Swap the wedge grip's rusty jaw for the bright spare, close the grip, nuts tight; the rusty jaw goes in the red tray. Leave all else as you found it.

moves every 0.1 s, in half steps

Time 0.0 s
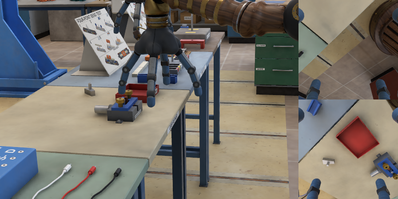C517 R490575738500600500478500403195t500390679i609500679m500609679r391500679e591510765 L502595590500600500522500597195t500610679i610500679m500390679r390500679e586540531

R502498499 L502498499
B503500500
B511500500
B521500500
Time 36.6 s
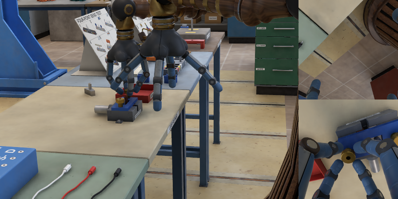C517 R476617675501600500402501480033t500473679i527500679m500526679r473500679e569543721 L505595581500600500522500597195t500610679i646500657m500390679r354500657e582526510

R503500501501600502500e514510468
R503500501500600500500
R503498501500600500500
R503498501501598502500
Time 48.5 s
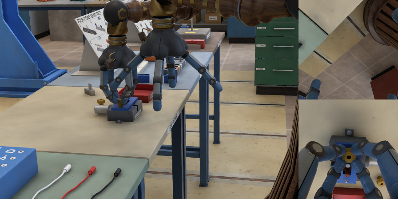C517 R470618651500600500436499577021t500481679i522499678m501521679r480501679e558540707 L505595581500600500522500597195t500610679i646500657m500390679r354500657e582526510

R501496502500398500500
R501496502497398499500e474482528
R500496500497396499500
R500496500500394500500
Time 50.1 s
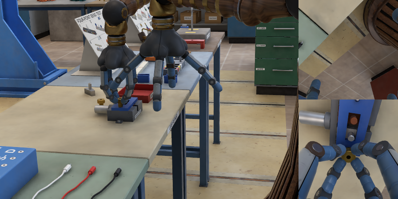C517 R469617651500600501571500429021t500480679i521499678m500521679r480500679e530516730 L505595581500600500522500597195t500610679i646500657m500390679r354500657e582526510

R504496501500394500500e462456507
R504496501500396500500
R504496501499398498500
R504496501499400498500
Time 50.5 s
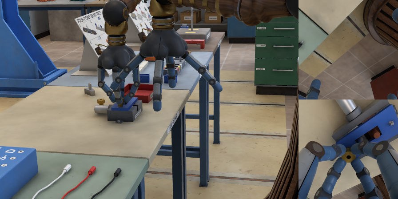C517 R469617651500600501600500501021t500480679i521499678m500521679r480500679e523508731 L505595581500600500522500597195t500610679i646500657m500390679r354500657e582526510

R503496501499400498500e468460498
R503496501500422500500
R503496503498464501500
hold
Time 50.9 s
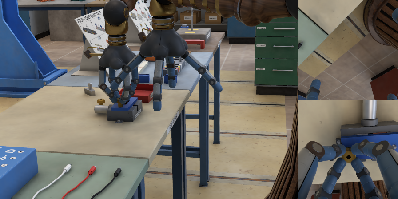C517 R470617651500600500590500544021t500480679i521499678m501521679r480500678e518502731 L505595581500600500522500597195t500610679i646500657m500390679r354500657e582526510

R503498503499500498500
hold
hold
R503498503500502500500t500508496i490501495m499489495r510499495
R503498503500506500500t500499500i499500500m500499500r501500500
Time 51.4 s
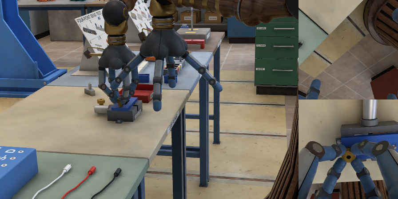C517 R470617651500600500590500544021t500480679i521499679m501521679r480500679e518502731 L505595581500600500522500597195t500610679i646500657m500390679r354500657e582526510

R503498503500516500500i501500500m500501500r499500500
R503500503500530500500t500499500i501501500m500501500r499500500
R503500501500558500500t500499499i502501499m500502499r499500499
R501498502501586502500t500498499i503500499m500503499r498500499e520528495
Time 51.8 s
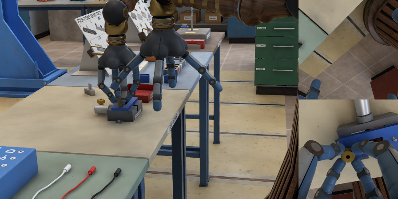C517 R470617651501600500596499528025t500477680i523499679m501522680r478501679e521505732 L505595581500600500522500597195t500610679i646500657m500390679r354500657e582526510

R503498501501598502500t500495499i505500500m500505500r494499499
R503498501500600500500i503500501m499504500r495499500
R503500501500602500500t500498500
R501500502500602500500e530536488
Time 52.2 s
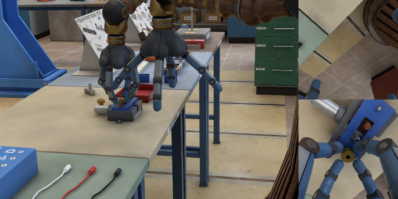C517 R470617651501600500584499446034t500473679i527499679m500527679r473500678e528513731 L505595581500600500522500597195t500610679i646500657m500390679r354500657e582526510

R503500501500600500500r500500501
R503498501503600501500
R503500501503600501500r501500500
R503500501501600502500e531534481
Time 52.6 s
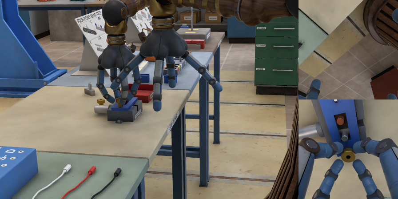C517 R470617651501600500523500403034t500473679i527500679m500527679r473500679e535521728 L505595581500600500522500597195t500610679i646500657m500390679r354500657e582526510

R503500501500600500500
R503498501500600500500
R503498501501600502500
R503498501501600502500e530528475
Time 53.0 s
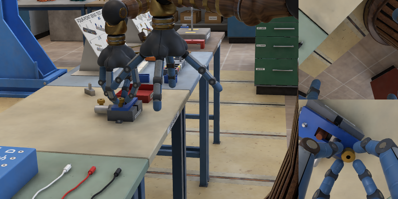C517 R470617651501600499457500410034t500473679i527500679m500527679r473500679e543529723 L505595581500600500522500597195t500610679i646500657m500390679r354500657e582526510

R503500501501600502500
R503500501501600502500
R504500501500600500500
R503498501500600500500e520518472
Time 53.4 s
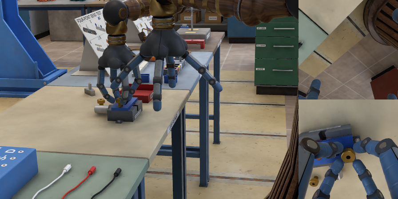C517 R470617651500600499406500465034t500473679i527500679m500527679r473500679e551535717 L505595581500600500522500597195t500610679i646500657m500390679r354500657e582526510

R503498501501600502500
R503498501503600501500
R503498501500600500500
R502498499501600502500e513508476
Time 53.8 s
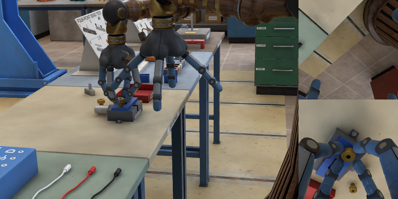C517 R469617651500600499413501549034t500473679i527500679m500527679r473500679e555539710 L505595581500600500522500597195t500610679i646500657m500390679r354500657e582526510

R504500501501600502500
R501498502501600502500
R503500501500600500500
R503498501500600500500e507506483
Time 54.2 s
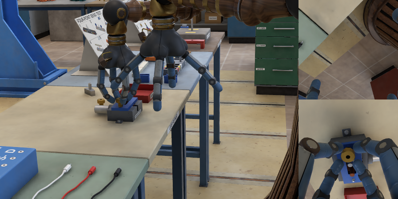C517 R469617651500600500471500596034t500473679i527500679m500527679r473500679e559541705 L505595581500600500522500597195t500610679i646500657m500390679r354500657e582526510

R504500501501600502500
R503498501501592502500
R503498501500556500500
R503498501500520500500
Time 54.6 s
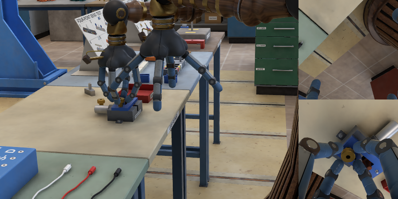C517 R470617651500600500531500595034t500473679i527500679m500527679r473500679e561542702 L505595581500600500522500597195t500610679i646500657m500390679r354500657e582526510

hold
hold
Rt500503500i497500500m500497500r503500500
R503498501500496500500t500505500i495500500m500495500r505500500
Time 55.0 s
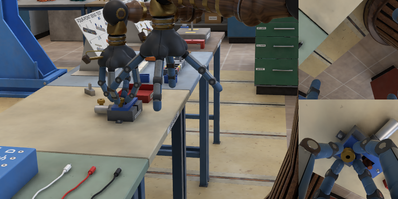C517 R470617651500600500534500594031t500475679i526500679m500526679r475500679e561542702 L505595581500600500522500597195t500610679i646500657m500390679r354500657e582526510

R503498501500492500500t500505500i494500500m500495500r505500500
R503498501500488500500t500505500i494500500m500495500r506500500
R503500501500474500500t500500499i494500500m500495500r506500500
R503500501500454500500t500502499i498500499m500499499r502500499
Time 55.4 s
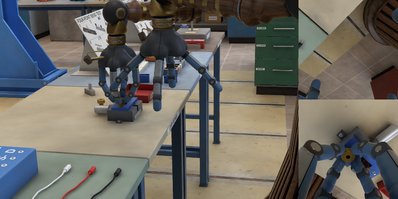C517 R470617651500600500518500598024t500477679i522500681m500521680r479500680e560542702 L505595581500600500522500597195t500610679i646500657m500390679r354500657e582526510

R503500501500428500500t500506497i492500495m500493496r508500495e487492517
R503500501500408500500t500511496i486500492m500488493r514501492
R503498501500400500500t500512494i481499490m500483491r517500490
R503498501498400501500e482490523
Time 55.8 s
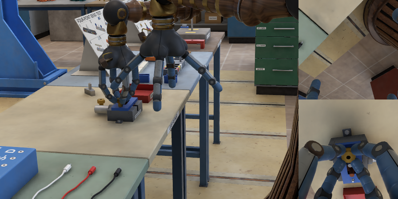C517 R470618651500600500451499587021t500480679i521500679m500521679r480500679e558541706 L505595581500600500522500597195t500610679i646500657m500390679r354500657e582526510

R501498502498400501500
R501496504500398500500
R503496501500398500500e473484526
R503496501499396498500
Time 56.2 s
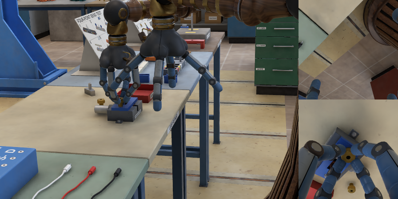C517 R470617651499600500404499528021t500480679i520500679m500520678r480500679e555538711 L505595581500600500522500597195t500610679i646500657m500390679r354500657e582526510

R503496501499394498500
R503496501500394500500e466478531
R503496501500394500500
R503496501499394498500
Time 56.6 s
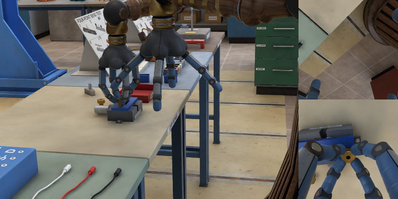C517 R470617651500600500414500449021t500480679i520500679m500520678r480500679e549534718 L505595581500600500522500597195t500610679i646500657m500390679r354500657e582526510

R503496501499394498500e461468528
R503496501500394500500
R503496501500394500500
R503496501499394498500e457460523
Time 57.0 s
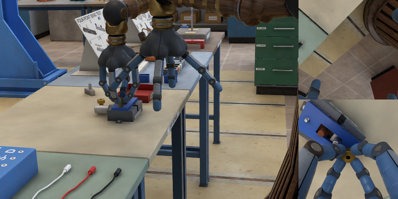C517 R470617651500600500477500403021t500480679i520500679m500520678r480500679e541527724 L505595581500600500522500597195t500610679i646500657m500390679r354500657e582526510

R503496501499396498500
R503496501500396500500
R503496501498394501500e460458518
R503496501499394498500
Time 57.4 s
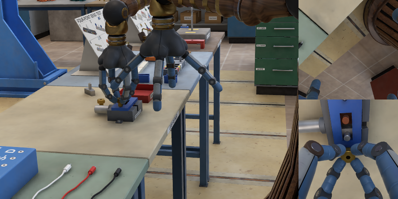C517 R470617651500600500555500416021t500480679i520500679m500520678r480500679e533519729 L505595581500600500522500597195t500610679i646500657m500390679r354500657e582526510

R503496501499394498500
R503496501500394500500
R503496501498396501500
R503496501499398498500e463458504
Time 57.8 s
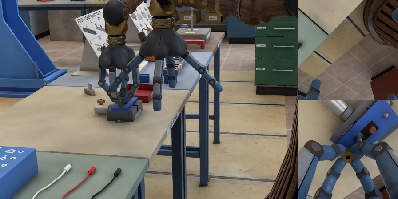C517 R470617651500600500598500481021t500480679i520500679m500520678r480500679e525510731 L505595581500600500522500597195t500610679i646500657m500390679r354500657e582526510

R503496501499400498500
R503496501500400500500
R503496501498422501500
R503496501498462501500
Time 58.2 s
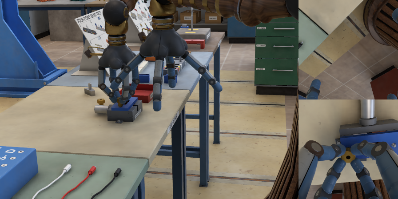C517 R470617651500600500590500543021t500480679i520500679m500520678r480500679e519502731 L505595581500600500522500597195t500610679i646500657m500390679r354500657e582526510

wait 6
Ri482500490r516499492
hold
hold
R503496501500502500500t500505497i491500495m500492496r508499496
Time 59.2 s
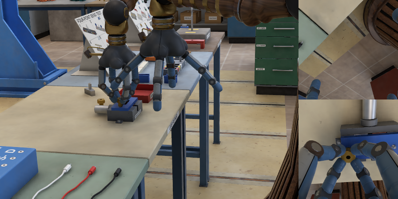C517 R470617651500600500590500544021t500480679i520500679m500520678r480500679e519502732 L505595581500600500522500597195t500610679i646500657m500390679r354500657e582526510

R503498501500506500500t500501500i499500500m500499500r500500499
R503498501500514500500t500499500i501500500m500501500r499500500e498498494
R503498501500528500500t500499500i501500500m500501500r498500500
R503498501500558500500t500498499i502500499m499502499
